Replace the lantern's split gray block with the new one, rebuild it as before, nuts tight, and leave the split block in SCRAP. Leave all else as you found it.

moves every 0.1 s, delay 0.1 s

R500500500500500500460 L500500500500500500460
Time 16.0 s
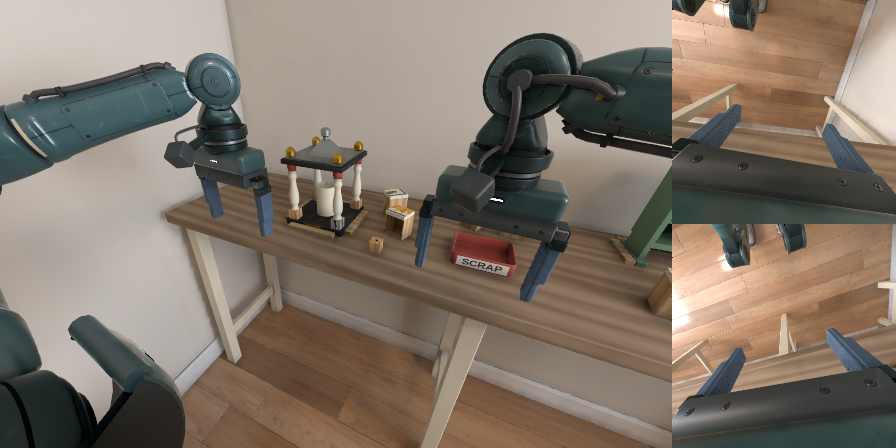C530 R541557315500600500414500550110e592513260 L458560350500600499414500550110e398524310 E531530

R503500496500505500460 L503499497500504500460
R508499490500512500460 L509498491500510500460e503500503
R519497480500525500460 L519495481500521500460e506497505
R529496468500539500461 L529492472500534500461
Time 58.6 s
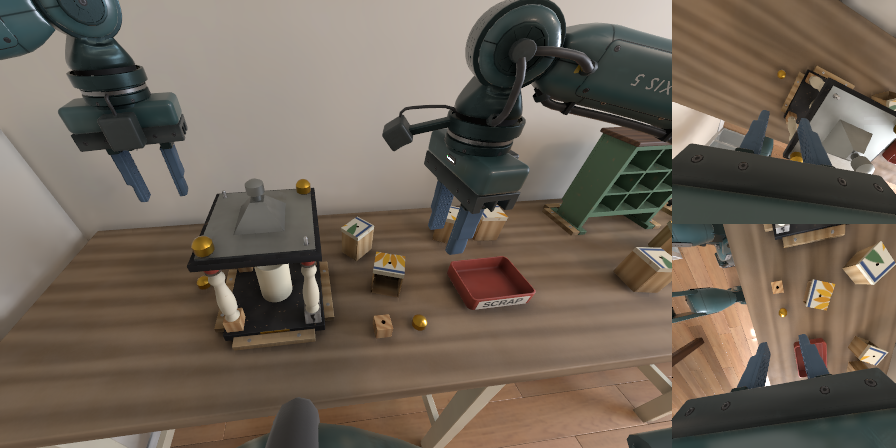C539 R535560318500600500491500600040e606522297 L437554331500600500597500523040e390514275 E493539

R481486513500554500500e480480507 L532499468500549500500e503500503
R477490516500554500500e477480509 L530500470500544500500e504500504
R474494518500554500500e473483511 L522501478499532500500e504500504
R471498520500554500500e470485511 L514501486499520499500
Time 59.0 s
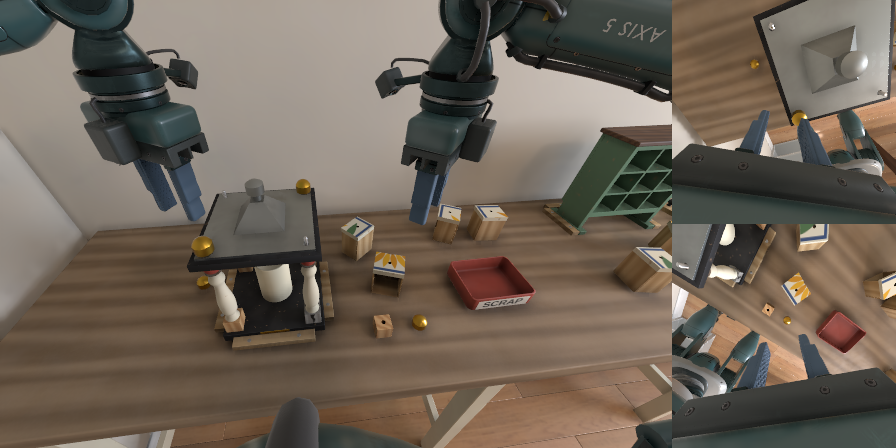C539 R527553323500600500565500576040e597514300 L451553317499600501588501453040e391513276 E493539

R469500521501554499500 L506500494499509499500
R468500521501554499500 L502500498
R468500521501554500500 L500500500500500500500
R468500522501554500500
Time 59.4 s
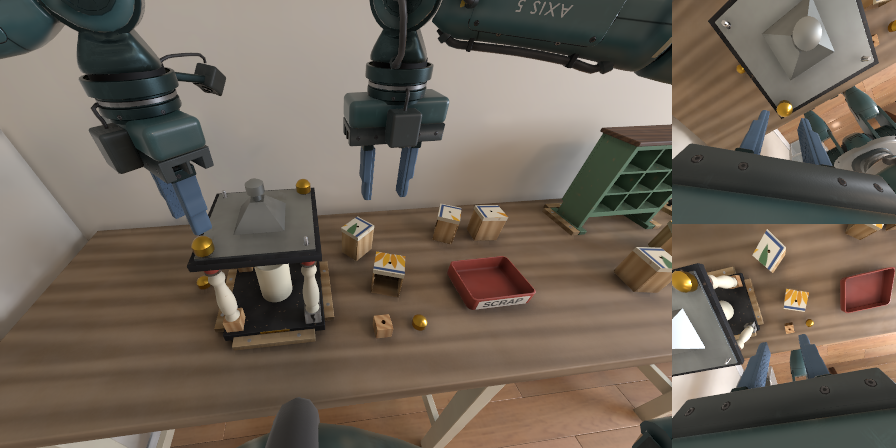C539 R514553332501600500600499505040e583507304 L455553314500600500578500438040e392513277 E493539

R468500521500554500500
R468501521500554500500
R469501521501554500500
R469500521501554500500
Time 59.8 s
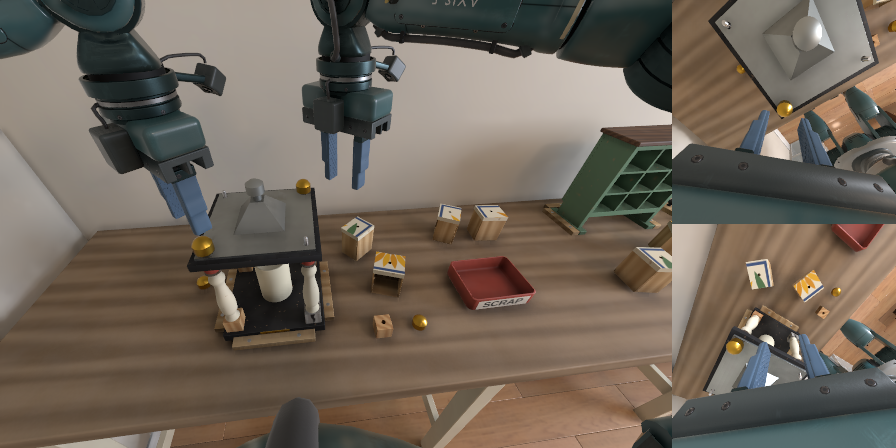C539 R500553341501600499573499432040e567504307 L454553314500600500578500437040e392513277 E493539

R470500520501552500500
R472501519500547500500
R480501514500535500500
R488500508501522500500
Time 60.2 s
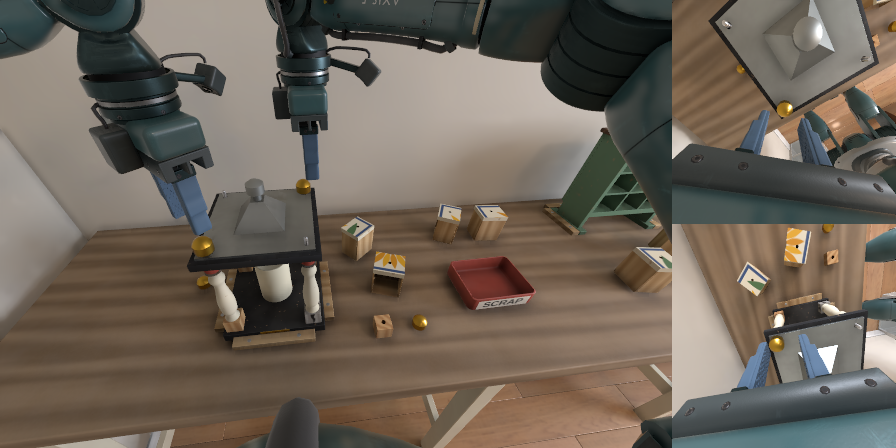C539 R487553350500600500506500400040e549504308 L454553314500600500578500438040e392513277 E493539

R495500504501510500500
hold
R500500500
hold
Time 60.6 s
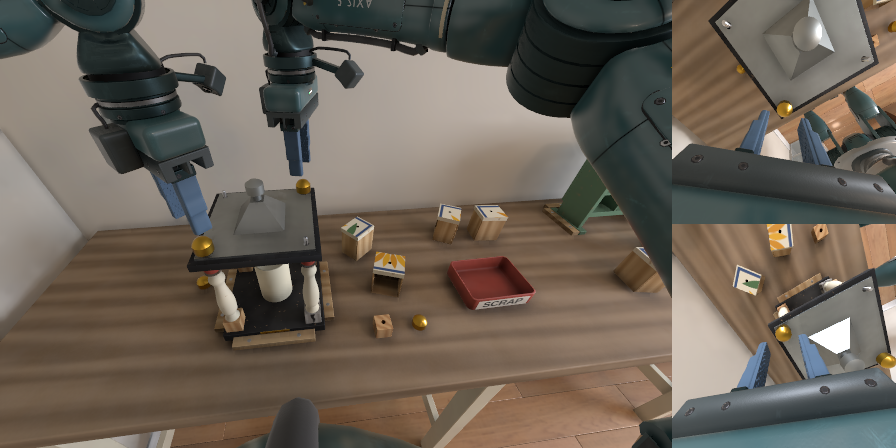C539 R484553352500600500486500401040e544505308 L454553314500600500578500438040e392513277 E493539

R500500500500500500497 L500501500500500500497
R500505500 L500506500
R500511500 L500512500
R501518500e504502502 L500519500
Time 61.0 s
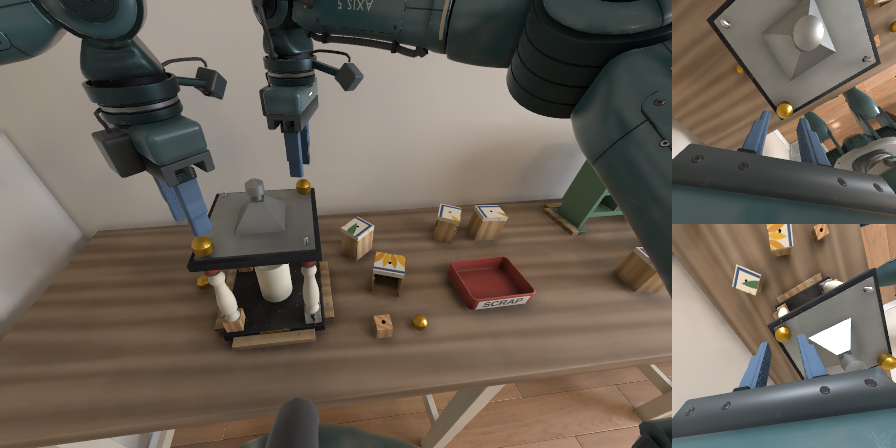C539 R484554352501600500486500401037e545505308 L454554314500600500578500438037e392514277 E493539

R501522500 L501523499
R501519500 L501521499
R500514500 L500516500
R500507499 L500508500
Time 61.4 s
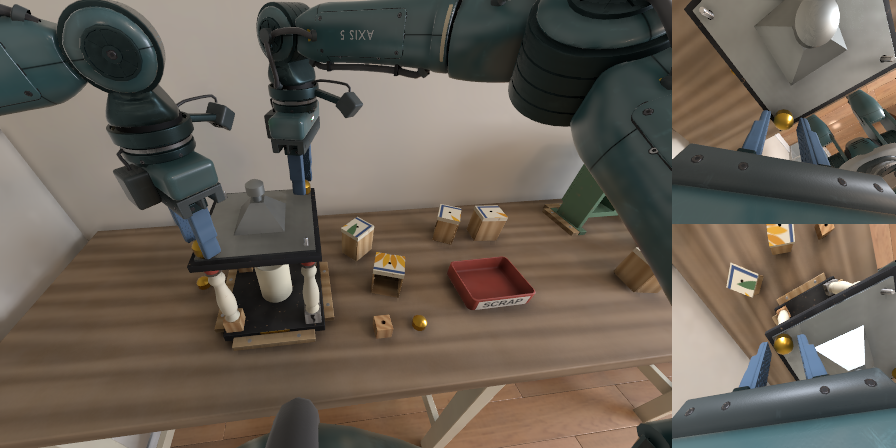C539 R484562352501600500486500401037e546507309 L455563313500600500578500438037e390518278 E493539

hold
L500500500
R500500501500500501478 L500500500500500500478
hold
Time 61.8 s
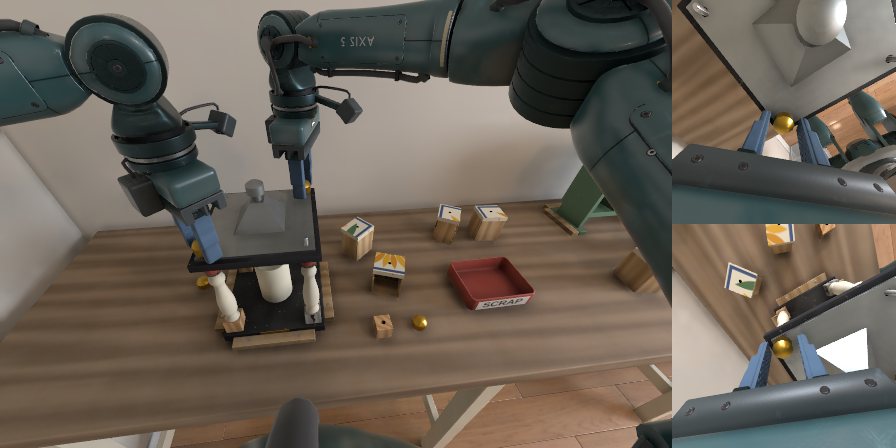C539 R484564352501600500486500401037e546508309 L455565313500600500578500438037e390519278 E493539

R500500500500500500500
hold
hold
hold
R500500499500476500500 L500500500500476500500e500495498
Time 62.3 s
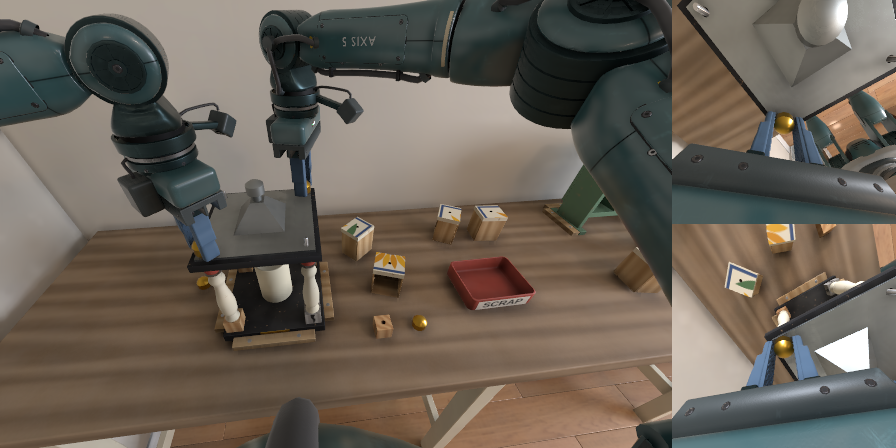C539 R484564352500600500486500401024e547508309 L455565313500600500578500438025e390519278 E493539

R500500499500451500500 L500500500500452500500
R500500499500441500500 L500500500500442500500e501490496
R500500499500440500500 L500500500500441500500
R500500499499440500500 L500500500500441500500e501490496
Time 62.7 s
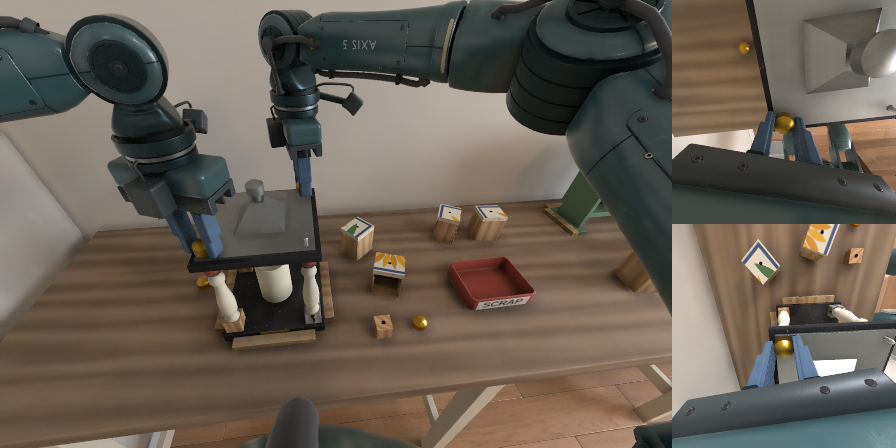C539 R484564352500600500540500408024e547510310 L455565313500600500599500488025e390516277 E493539

R500500499499440500500 L500500500500442500500
R500500499499441500500 L500500500501442500500e502488495
R500500499499441500500 L499500500501441500500
R500500499499441500500 L499500500500441500500
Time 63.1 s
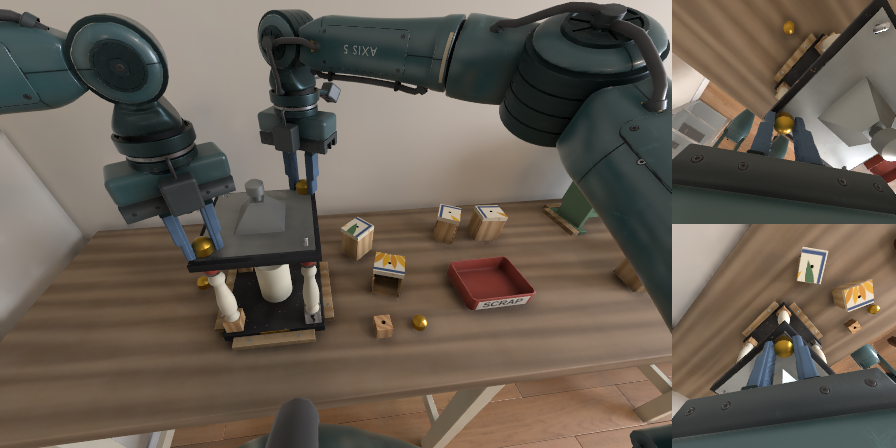C539 R484564352500600501596500473024e548513312 L455564313500600500573500568025e391512275 E493539

R500500499499440500500 L499500500500442500500e503489496
R500499499499440500500 L499500500500442500500
R500499499499441500500 L499500500500441500500e504487495
R500499500499441501500 L499500500501441500500
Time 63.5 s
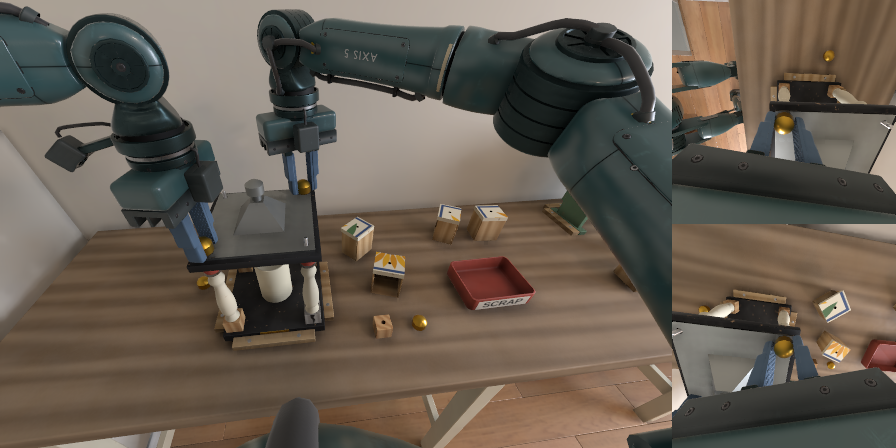C539 R484564352500600501582499557024e548516313 L455564313500600499496501600025e392507273 E493539

R500499500499441501500 L499500500501442500500e505487494
R500499500499441501500 L499500500500442500500
R500499500500441501500 L499500500500441501500
R500499500500441500500 L499500500500441501500e507485494
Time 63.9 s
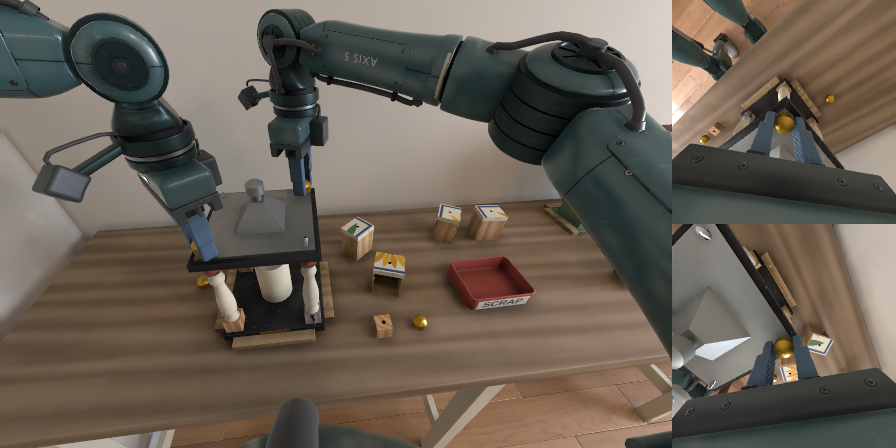C539 R484563352500600500520500598024e549519314 L455564313500600500428501570025e394502271 E493539

R500499500500441500500 L499500500500441501500
R500499500499441500500 L499500500500442501500e509484493
R500499500499441500500 L499500500500442501500
R500499500500440500500 L499500500500441501500e510484493
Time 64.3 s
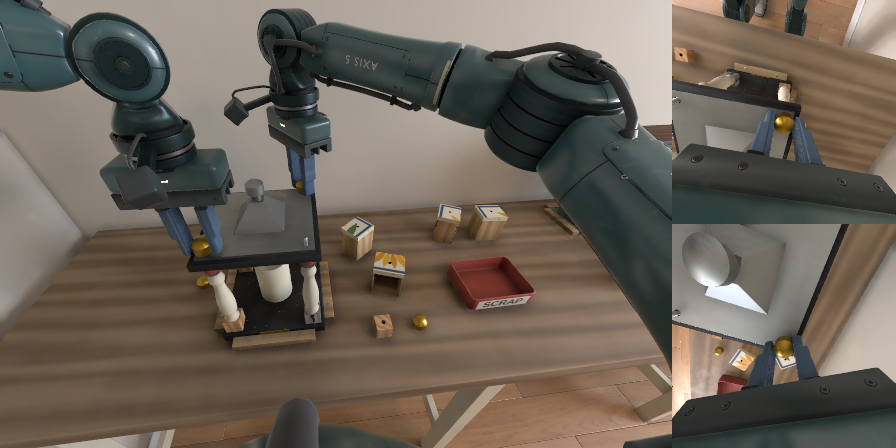C539 R484563352500600500430500571024e549521315 L455564313500600500402500480025e397496268 E493539

R500499500500441500500 L499500500500441501500e506490496
R500499501500441500500 L499500500500441501500
R500499501500441500500 L499500500500442501500e501498500
R500499500499441500500 L499500500500442501500
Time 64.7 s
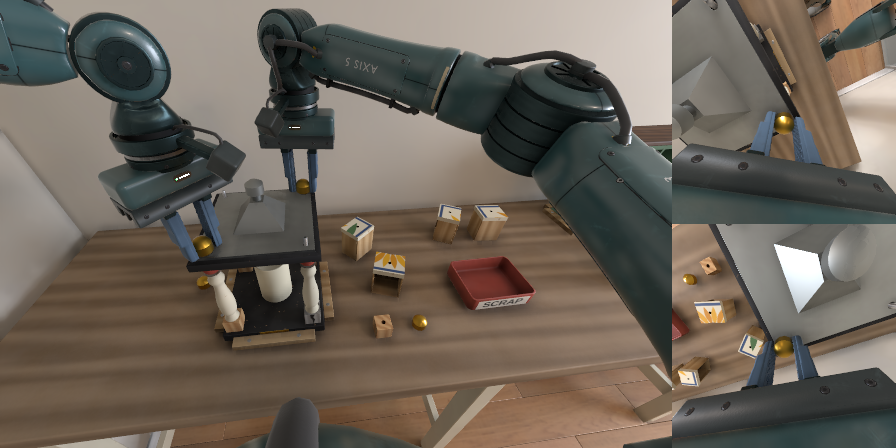C539 R484563352500600500400500492024e549522315 L455564313500600500453500412025e399492266 E493539

R500499500499445500500 L499500500500445500500
R500499500500465500500 L500500500500465500500
R500499500500487500500
L500500500500498501500
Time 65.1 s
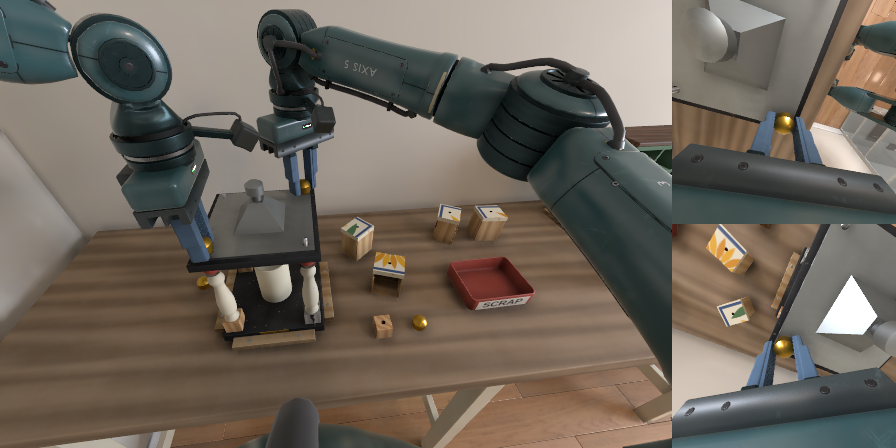C539 R484564352501600500431501427024e548524315 L455564313500600500523499403025e401490265 E493539

hold
hold
hold
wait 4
R500499500500525500510 L500500500500525500510
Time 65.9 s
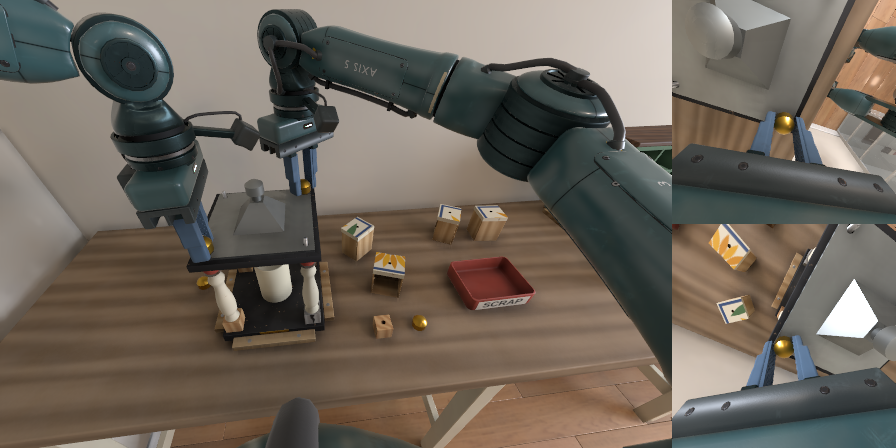C539 R484564352501600500433501426024e549524315 L455564313500600499525499403025e401489265 E493539

R500499500500550500506e501494498 L500500500500550500506e490513505
R500499500500559500500 L500500500500560500500
R501500500500560500500 L500500500500560500500e490515507
R500500500500561500500 L500500500500561500500
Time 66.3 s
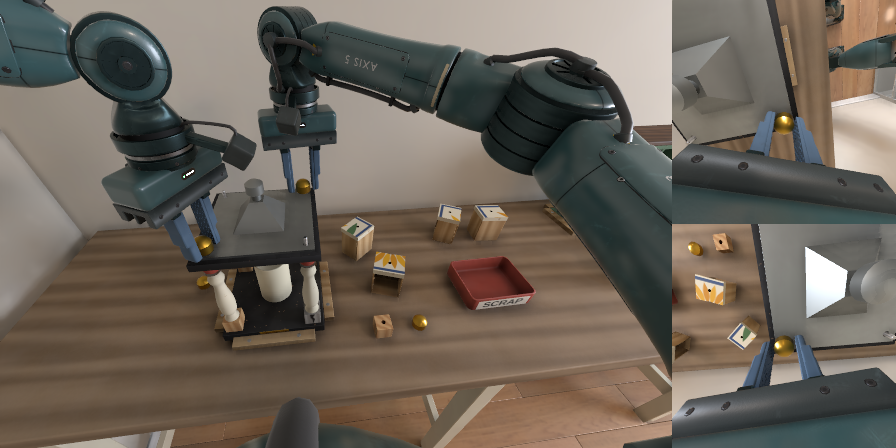C539 R484563352500600500401500485030e549522315 L455564314500600500457500410030e398494267 E493539

R500500500500561500500 L500500500500561500500e493514506
R500500500500560500500 L500500500499560500500
R500500500500560499500 L500500500499560500500
R500500500500561499500 L500500500500560500500e495513506
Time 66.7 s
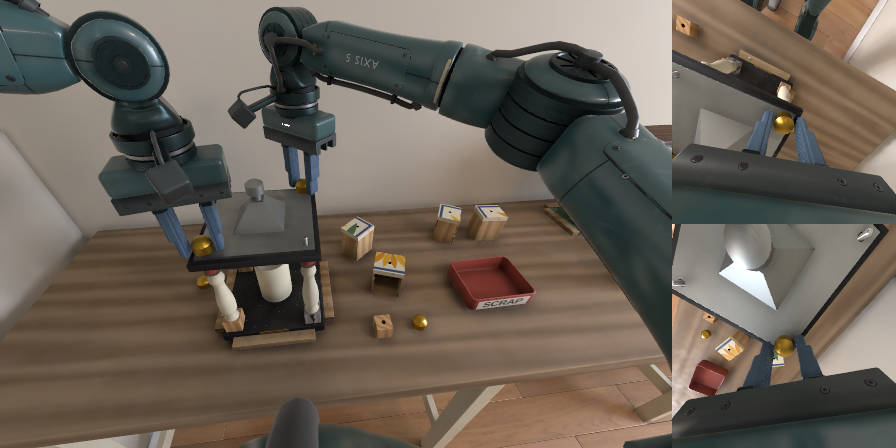C539 R484563352500600500427500568030e549520314 L455564314500600500403500477031e395500270 E493539

R500500500500560500500 L500500500500560500500
R500500500501560500500 L500500500500561500500e497511505
R500500500500560500500 L500501500500561500500
R500500499500561500500 L500500500500560500500
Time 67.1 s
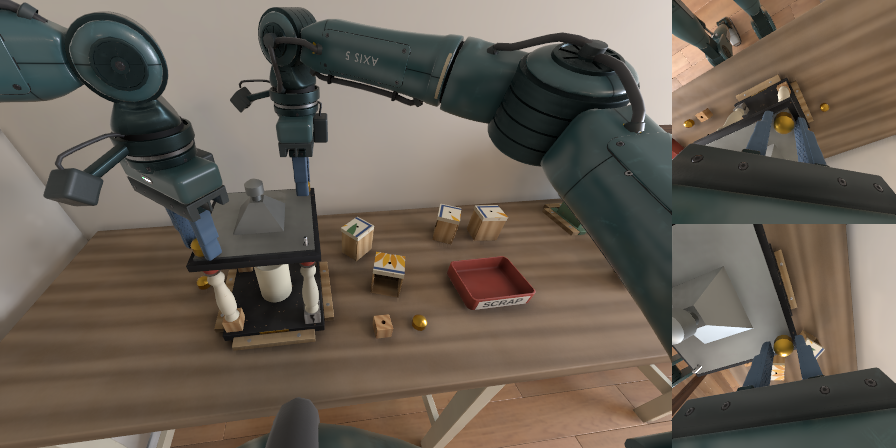C539 R484563352500600500508500600030e549518314 L454564314500600500422500562031e392506272 E493539

R500500500500561500500 L500500500500560500500e498510505
R500500500500560500500 L501500500500560500500
R500500500500560499500 L500500500500560501500
R500500500500560499500e498491496 L500500500500560501500e499510504
